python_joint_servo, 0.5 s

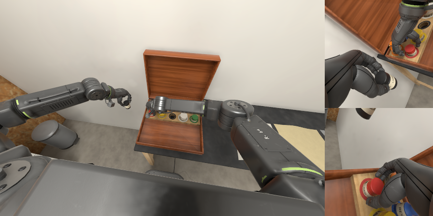R joints 66 6 -99 81 -142 49 -127, 493 134 891, 0 0 -100, 75 67 0, 46, tips 12 10 105, 20 69 105, 6 68 105, -8 34 54, -18 33 48. L joints 58 76 -75 119 64 -44 19, 468 267 992, 0 0 -100, -86 50 0, 23, tips 13 -19 104, 20 -55 106, 5 -54 105, -9 -36 47, -18 -35 42. Torso joints 820. Base. Head 8 55. Camera 125 12 1479, 56 8 -82, 14 -99 0
right.servo_j([1.158, 0.098, -1.734, 1.408, -2.477, 0.849, -2.223])
right.gripper.move(0.046)
right.move_thumb(0.012, 0.010, 0.105)
right.move_index(0.020, 0.069, 0.105)
right.move_middle(0.006, 0.068, 0.105)
right.move_ring(-0.008, 0.034, 0.054)
right.move_little(-0.018, 0.033, 0.048)
left.servo_j([1.006, 1.322, -1.308, 2.074, 1.109, -0.762, 0.332])
left.gripper.move(0.023)
left.move_thumb(0.013, -0.019, 0.104)
left.move_index(0.020, -0.055, 0.106)
left.move_middle(0.005, -0.054, 0.105)
left.move_ring(-0.009, -0.036, 0.047)
left.move_little(-0.018, -0.035, 0.042)
torso.move(0.820)
base.move(0.000, 0.000, 0.000)
head.move(0.141, 0.961)

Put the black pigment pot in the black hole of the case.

right.servo_j([1.191, 0.112, -1.721, 1.454, -2.452, 0.884, -2.221])
right.move_ring(-0.008, 0.034, 0.056)
right.move_little(-0.018, 0.033, 0.049)
left.gripper.move(0.008)
left.move_thumb(0.016, -0.038, 0.099)
left.move_index(0.018, -0.044, 0.102)
left.move_middle(0.004, -0.047, 0.102)
left.move_ring(-0.009, -0.036, 0.046)
